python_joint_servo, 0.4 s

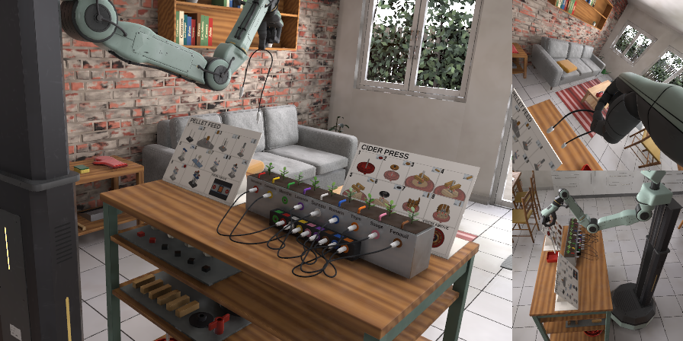R joints 17 64 85 28 -107 -11, 788 -88 1417, 13 15 -98, 95 25 17, 0, tips 22 48 130, 25 63 131, 8 54 76, -13 52 68. Torso joints 772. Base. Camera -738 -1023 1468, 82 50 -28, 54 -84 5
arm.servo_j([0.294, 1.123, 1.484, 0.495, -1.869, -0.187])
arm.gripper.move(0.000)
arm.move_thumb(0.022, 0.048, 0.130)
arm.move_index(0.025, 0.063, 0.131)
arm.move_middle(0.008, 0.054, 0.076)
arm.move_ring(-0.013, 0.052, 0.068)
torso.move(0.772)
base.move(0.000, 0.000, 0.000)

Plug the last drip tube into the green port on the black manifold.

arm.servo_j([0.264, 0.965, 1.798, 0.679, -1.938, -0.131])
arm.move_thumb(0.025, 0.068, 0.117)
arm.move_index(0.029, 0.045, 0.119)
